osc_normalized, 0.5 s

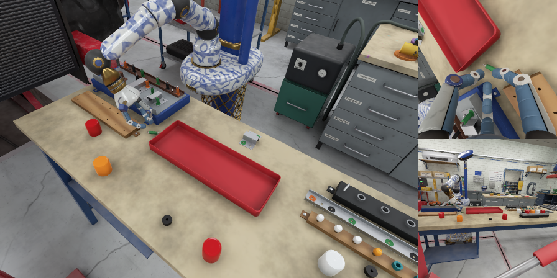R 588 126 19, -21 47 -86, 28 -81 -51, 19, tips 0 -15 147, 16 9 147, -17 10 147. Base. Camera 999 683 611, -58 -39 -71, -60 80 5

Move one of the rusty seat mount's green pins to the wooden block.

[-0.009, 0.042, -0.063, 0.290, 0.089, 0.272, 0.72, 0.000, 0.000, 0.000, 0.000, 0.001, -0.006, -0.002, 0.002, -0.006, 0.000, 0.000, 0.000]
